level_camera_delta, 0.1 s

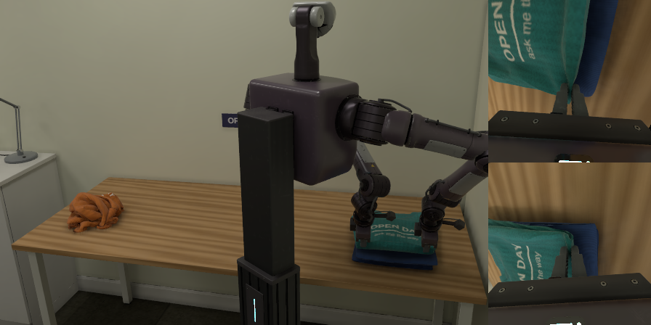R 577 862 1487, 11 91 41, -23 42 -88, 6. L 378 861 1540, 11 91 41, -23 42 -88, 6. Base. Camera 938, -2 33 94, 100 5 0

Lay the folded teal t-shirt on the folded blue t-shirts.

R500501496500500500498 L500502495499500501498 B500500500
